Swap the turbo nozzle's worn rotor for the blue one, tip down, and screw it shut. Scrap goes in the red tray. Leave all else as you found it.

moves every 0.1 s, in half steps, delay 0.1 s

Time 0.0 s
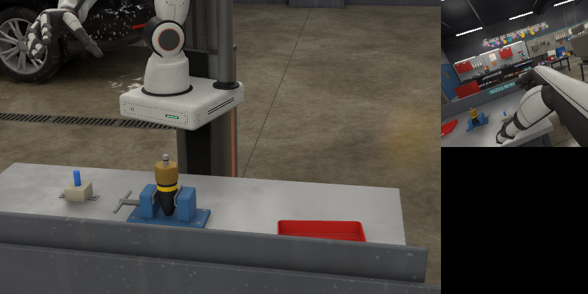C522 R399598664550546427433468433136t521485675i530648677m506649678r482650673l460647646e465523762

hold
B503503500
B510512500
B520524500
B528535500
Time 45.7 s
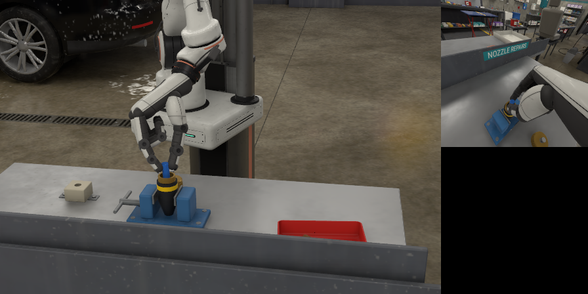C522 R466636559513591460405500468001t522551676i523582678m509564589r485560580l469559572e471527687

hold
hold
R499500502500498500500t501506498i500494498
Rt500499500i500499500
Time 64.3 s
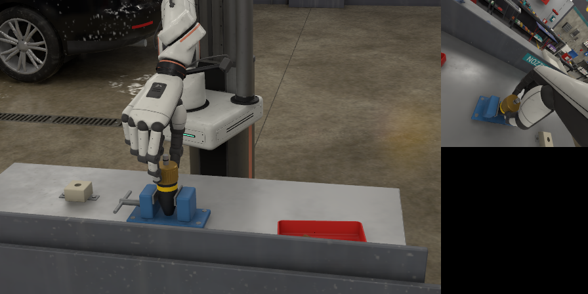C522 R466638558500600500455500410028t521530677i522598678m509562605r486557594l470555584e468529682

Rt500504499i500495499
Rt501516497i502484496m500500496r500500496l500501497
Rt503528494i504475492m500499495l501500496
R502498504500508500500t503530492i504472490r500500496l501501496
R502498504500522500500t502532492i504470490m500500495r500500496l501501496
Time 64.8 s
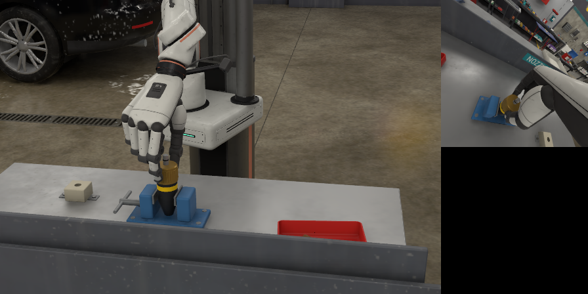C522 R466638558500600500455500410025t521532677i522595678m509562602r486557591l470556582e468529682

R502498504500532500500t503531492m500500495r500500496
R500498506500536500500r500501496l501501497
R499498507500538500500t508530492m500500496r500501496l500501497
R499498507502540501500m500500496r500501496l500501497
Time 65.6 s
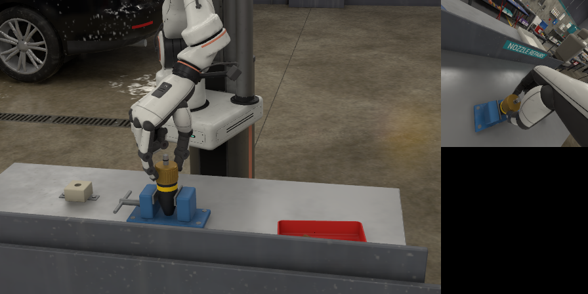C522 R466638558500600500419500441024t516533676i521595678m510562592r486558582l469558574e473532675

R502498504502540501500
R503498505503540500500t512529493m500501499r499502499
R502498507503534500500
R502498507501526498500t515529493i504471491r500502499
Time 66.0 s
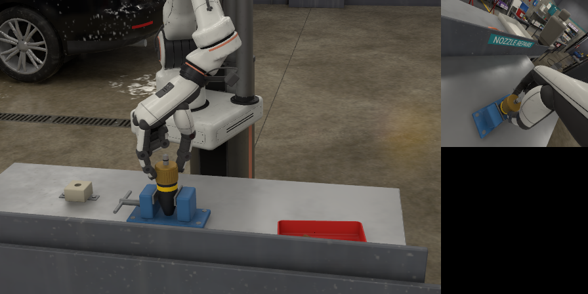C522 R466638558500600499406499465024t514534676i522595678m510564589r485560580l469559573e475536669

R504500501501518498500
R503498500501514498500t515527493i504472491
R503498500500514500500
R503498500500516500500
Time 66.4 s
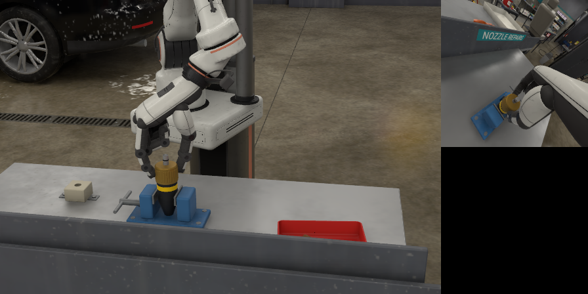C522 R466638559500600500402500478023t514535676i522595678m510564589r486561580l469559572e476539666

R504498498500514500500t517526494i503473492
R504498498
R499498502500500500500
Rt519526494
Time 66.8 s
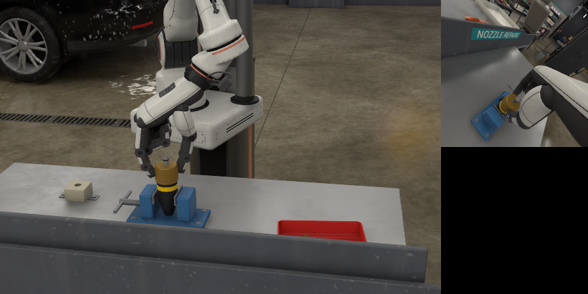C522 R466638559499600500401499485023t514535676i522595678m510564589r486561580l469559572e477540664

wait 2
Rt519527493
Rt515526494i503475493
Rt509512498i501488497
R500496500498502499500t499500500i499500500
Rt500499500i500501500
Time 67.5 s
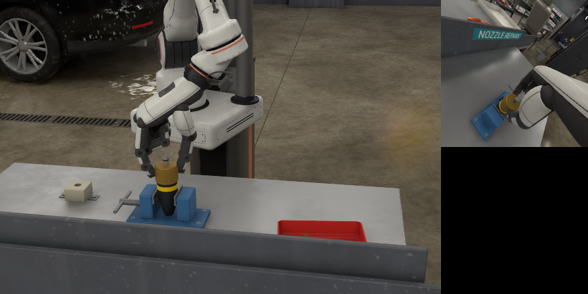C522 R466638559499600500402499483024t515534676i522595678m510564589r486561580l469559572e477540665

Rt501498500i500501500
Rt502498500i501501500
R500496503t501497500i500502500
R500484503t504492500i500510499m500498507r500500504l500499502
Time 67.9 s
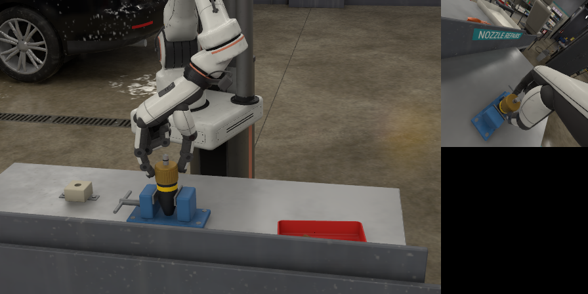C522 R466638559500600500401500483028t515531676i522598678m510564589r486561580l469559572e477539665

R500466503t505487500i499515499m500497510r500497508l501497508
R499444507497500500500t505485501i500518500m499499512r500498505l500498505
R498426514494500500500t503484500i500517500m499500509r500497508l501497505
R498422527487500500500t502483500i500516500r500498506l501498504
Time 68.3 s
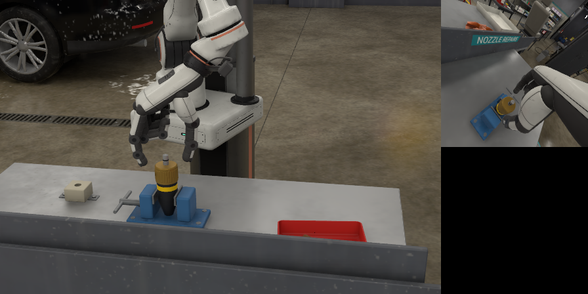C522 R466629559499600498401499483051t520517677i522616678m509562601r486559586l469556578e476538667

R499428544476500500500t501483500i500516500m500500503r500498505
R500436558466502500500t500490500i499511500r500500503l501500503
R500446561464502498500m500500501
R500456555469502499500l500501502
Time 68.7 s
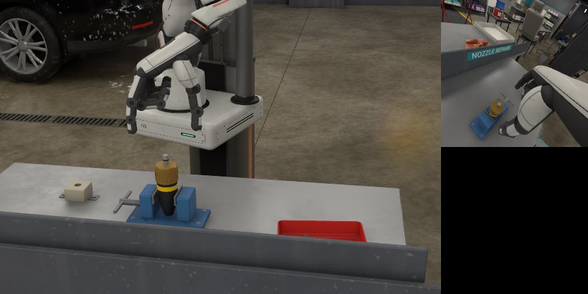C522 R466615568500598479401496484078t521499676i521634678m509562605r486557593l470554583e473528685

R499462550473502501500
R499470538479500500500
R498476527484500500500
R498486517490500499500
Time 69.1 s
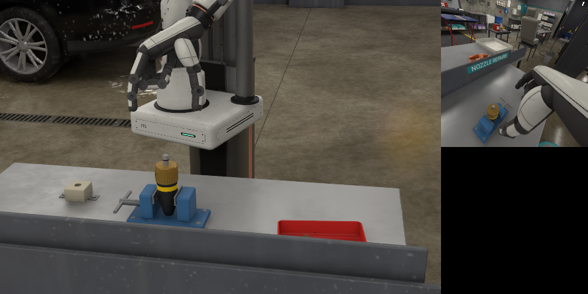C522 R466607576500592460401493485078t521499676i521635678m509562605r486557593l469555584e469523704

hold
hold
hold
hold
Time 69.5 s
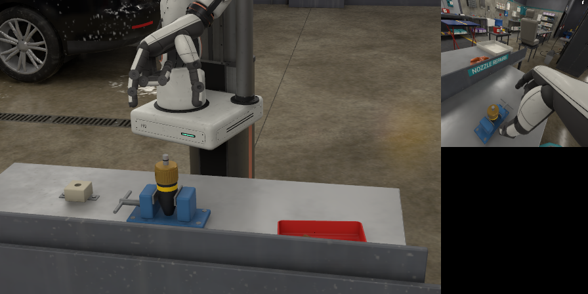C522 R466606577500590457401493486078t521499676i521635678m509562605r486557593l469555584e468522708

R497498503
hold
R496498502
hold
R499498502
hold
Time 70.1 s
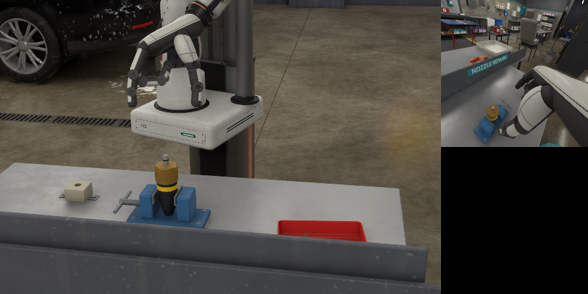C522 R466606577500590457401493486078t521499676i521635678m509562605r486557593l469555584e468522708

hold
hold
hold
hold
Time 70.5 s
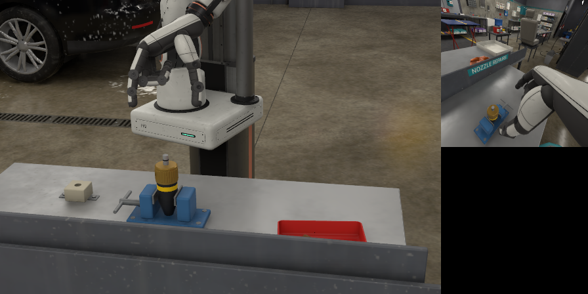C522 R466606577500590457401493486078t521499676i521635678m509562605r486557593l469555584e468522708

hold
hold
hold
hold
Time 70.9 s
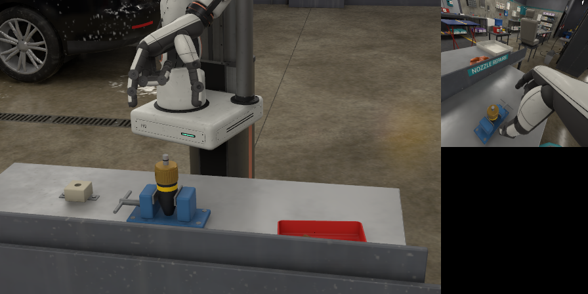C522 R466606577500590457401493486078t521499676i521635678m509562605r486557593l469555584e468522708

done
